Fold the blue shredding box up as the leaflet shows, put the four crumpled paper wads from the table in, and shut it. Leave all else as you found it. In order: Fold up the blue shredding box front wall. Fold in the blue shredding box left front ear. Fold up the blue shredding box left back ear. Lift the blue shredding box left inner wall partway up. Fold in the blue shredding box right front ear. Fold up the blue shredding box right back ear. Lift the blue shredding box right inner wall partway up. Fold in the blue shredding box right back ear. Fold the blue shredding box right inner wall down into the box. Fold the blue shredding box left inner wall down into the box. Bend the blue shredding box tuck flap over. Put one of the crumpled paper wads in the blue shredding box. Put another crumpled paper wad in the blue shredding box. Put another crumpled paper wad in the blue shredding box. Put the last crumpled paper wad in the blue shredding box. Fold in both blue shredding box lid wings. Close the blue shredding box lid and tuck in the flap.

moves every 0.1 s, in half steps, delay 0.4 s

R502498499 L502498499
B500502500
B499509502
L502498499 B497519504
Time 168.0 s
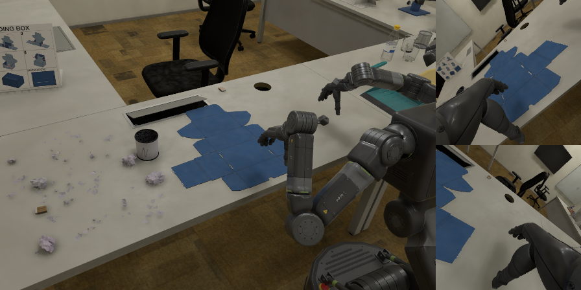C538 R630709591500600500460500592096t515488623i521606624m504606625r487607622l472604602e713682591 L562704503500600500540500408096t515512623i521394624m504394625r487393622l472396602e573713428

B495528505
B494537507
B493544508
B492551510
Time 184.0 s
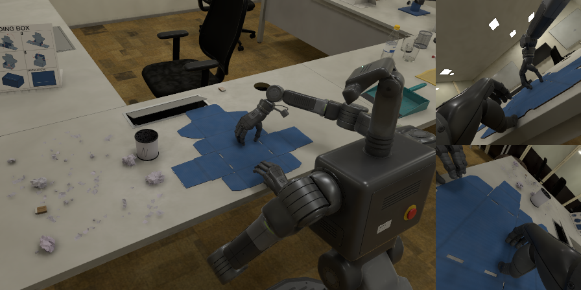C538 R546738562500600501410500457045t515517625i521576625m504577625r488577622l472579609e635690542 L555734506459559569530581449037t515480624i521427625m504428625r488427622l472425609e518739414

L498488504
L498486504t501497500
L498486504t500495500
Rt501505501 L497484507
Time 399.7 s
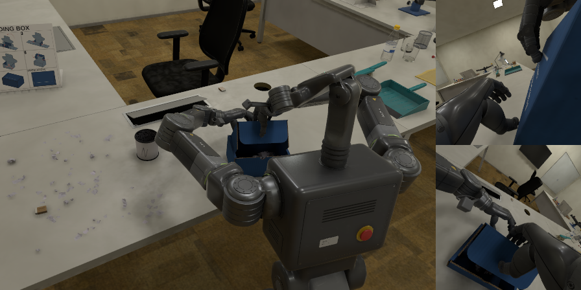C538 R548696524500600505485495599053t515518624i521587626m504584625r487587621l473584609e627653521 L543720556564577501436553445048t515485624i521422625m504422625r488422622l472419609e476669476

Rt501504500i500499500l500499500
Ri500499500m500495500r500499500
R502504496503500501500l500499500
R502508492505500501500t500504500i500498500m500495500r500499500l500499500
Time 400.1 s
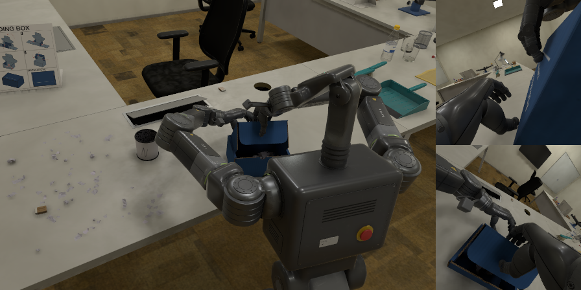C538 R547696524499600505485494599049t515520624i521586626m504583625r487586621l473582609e627653521 L543720556564577500436553445048t515485624i521422625m504422625r488422622l472419609e476669476

R503514489510500501500l500499500e495494499
R503518486514500501500t500505499r500499500l500499500e492488498
R502520485517500501500e486488497
R502518485517500501500r500499500e487490498
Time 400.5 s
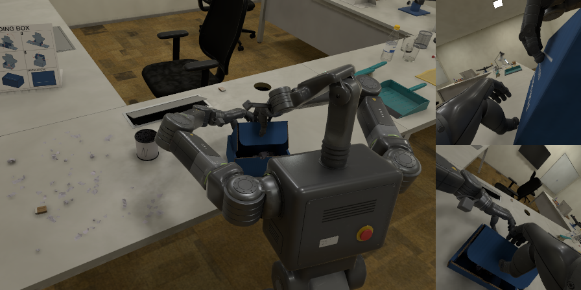C538 R548696524499600507485493599047t516521624i521585626m504582625r488585621l473581609e627654521 L543720556564577501436553445048t515485624i521422625m504422625r488422622l472419609e476669476

R503512489511500503500m501496500e492492498
Rt500503500r500499500
L502496499
Rr500499500
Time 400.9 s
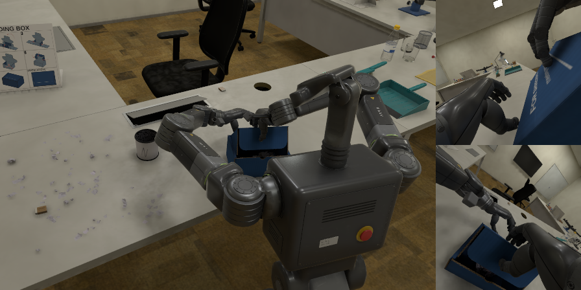C538 R548699522498598518485482597045t515522624i521583626m503580625r488584621l472580609e626652520 L543720556564577501436553445048t515485624i521422625m504422625r488422622l472419609e476669476

Rt500502500m500497500
Rt500499500i500502500 L502498496
Rm500498500 L505498490500502500500
R502502499500500500500t500498500 L510498485
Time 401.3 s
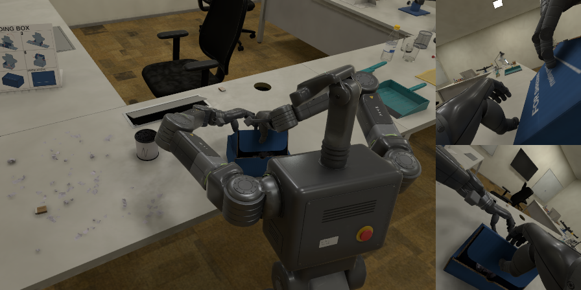C538 R548700521497598521485479596044t515522624i521583626m504580625r488583622l472580609e624650520 L543720556564577500436553445048t515485624i521422625m504422625r488422622l472419609e476669476

R503504505511502503500t500501500 L510498482500502500500
R505506511521504504500t500506499i500498500m500498500r500499500e492492498 L511498479500504500500
R505512509521504504500e484480493
R504514502520502502500i500497500m500497500l500499500e480482494
R502514496518500503500m500497500r500499500l500498500e479496496
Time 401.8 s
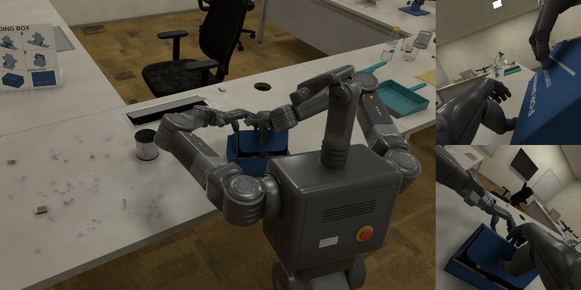C538 R548701521497598521485479596047t515521624i521585626m504580625r488583622l472580609e624650520 L544720554564577500435553446048t515485624i521422625m504422625r488422622l472419609e475669475

R502512492521500504500t500501500 Lt502500500
R503512489521500504500l500498500 L503498498
R503514489521500504500t500499500i500501500
R503514486521500504500t500498501m500498500 Lt502500501
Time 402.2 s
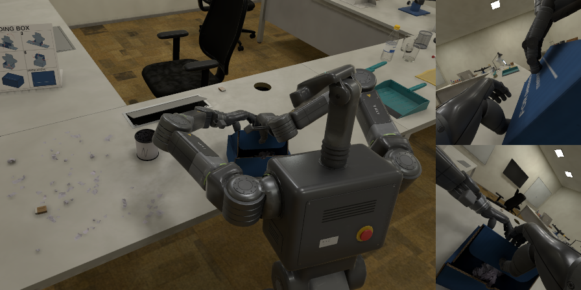C538 R548703523495594535487465593041t515524624i521583626m504578625r488582622l472580609e621647519 L545720552564577499434553447047t514484624i521422625m504422625r488422622l472419609e474668475

R504514484524502504500e455506492 Lt503500501
R503516482525502503500i500501500e440488483
R502514485523500503500e431458467
R503508489515500502500t500500499e452464475
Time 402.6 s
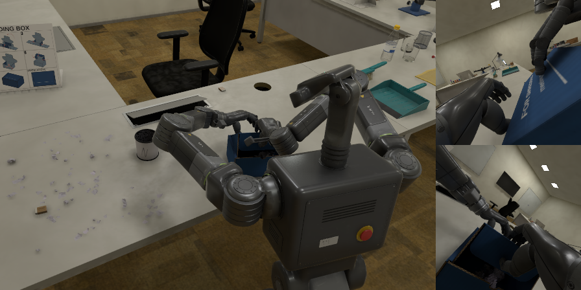C538 R548705522493587548488451587041t515524624i521582626m504578625r488581622l472577609e616649519 L545720552564577499434553447047t514484624i521422625m504422625r488422622l472419609e475668475

Ri500501500e482484490
Lt499500499
hold
Rt501504500i500499500
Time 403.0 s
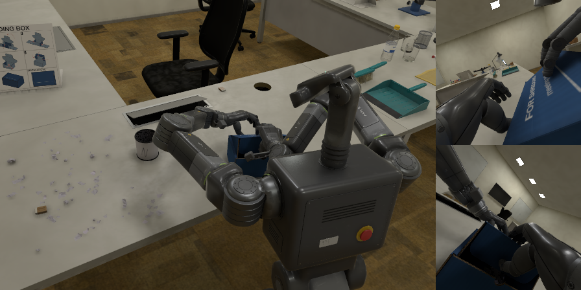C538 R549708520491578562490437577045t515522625i521583626m504579626r488581622l472577609e604646515 L546720552564577499434553447047t516484625i521422625m504422625r488422622l472419609e474668475

Rt501507500i500497500m500495499r500499500 Lt499500500
R502500496492500498500t500503500i500498500m500498500
R506502491477502497500t500499500i500501500m500499500r500501500
R507504489467502496500t500497500i500503500m500501500l500501500
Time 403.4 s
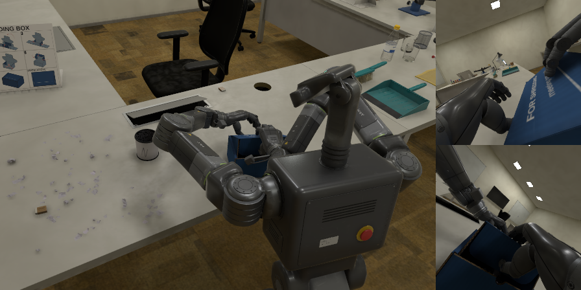C538 R549708519491576564490435575046t515521624i521584626m504579626r488581622l472577609e602644513 L546720552564577499434553447047t516484624i521422625m504422625r488422622l472419609e475668475

R505504490465500496500t500497500i500504500r500503500l500502500
R504504491466500495500t500497500i500503500m500500499r500503500l500503500e542498512
R503506493466500495500i500502500m500499500e541496510
R502508496467500496500r500499500
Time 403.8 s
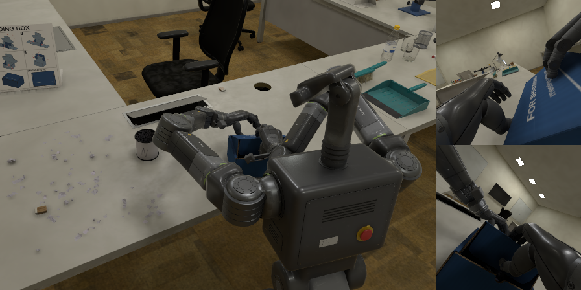C538 R549708518492580559490441580045t515522624i521583626m504581626r488581622l472577609e604643514 L545720552564577499434553447047t515484624i521422625m504422625r488422622l472419609e475668475

R503506498468500498500i500499500m500497501
R502508499470500497500i500498500m500497500
R502512499475500497500i500496500
R502514499477500497500i500496500
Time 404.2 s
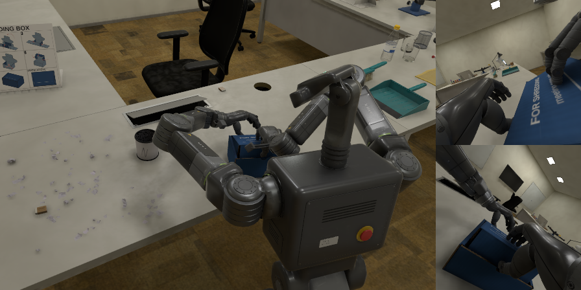C538 R550710516496593538488462592053t515518624i521587626m504585625r488584622l472580609e613643517 L546720552564577499434553447047t515484624i521422625m504422625r488422622l472419609e474668475

R502514499480500498500i500496500 L501498497
R502512499483500499500m499497500
R502510499487500498500
R501506497492500498500
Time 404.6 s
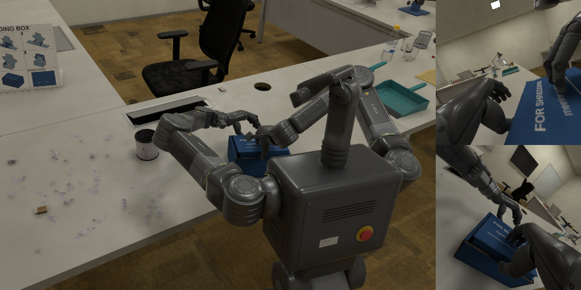C538 R550712515498598518487482598052t515518624i521585626m504584626r488583622l472580609e620645518 L546720552564577499434553447047t515484624i521422625m504422625r488422622l472419609e474668475

Rm500497500
hold
hold
R511490498511500503500e500486496 L485460507e503472501
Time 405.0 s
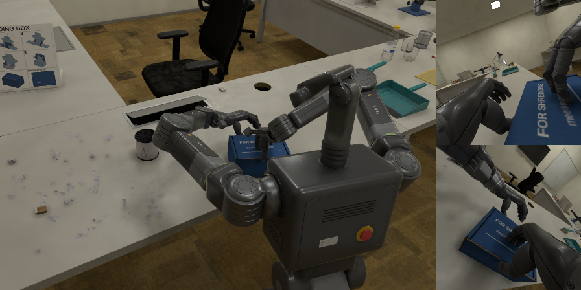C538 R550715515499600505487494599049t515517624i521581626m503583626r488583622l472580609e623648519 L545720552564577499434553447047t515484624i521422625m504422625r488422622l472419609e474668475

R515480498524500504500m501497501 L468422513
R516484495533500504500t500497500m501500500l500503500 L448404503
R514502492533500504500t500496500m501502500l500504500 L436420487
R509512492534500505500t500496500i500501500m500502499 L428428481
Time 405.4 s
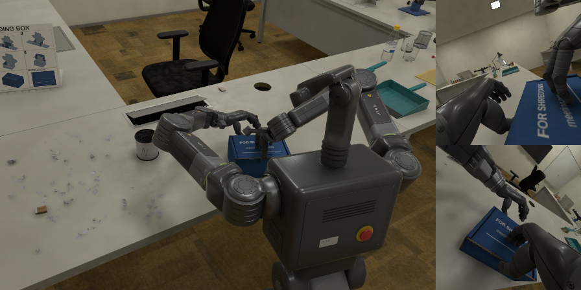C538 R550715515499600505487495599049t515517624i521581626m503582626r488583622l472580609e623648519 L545720552564577499434553447047t515484624i521422625m504422625r488422622l472419609e474668475

R509514492534500505500t500497500 L425430480
R509514492535500504500e447512494 L423432474497496499500
R511512491535500504500e443512490 L422436468493492500500
R510512489534500505500t500499500e437512485 L423448458488484500500
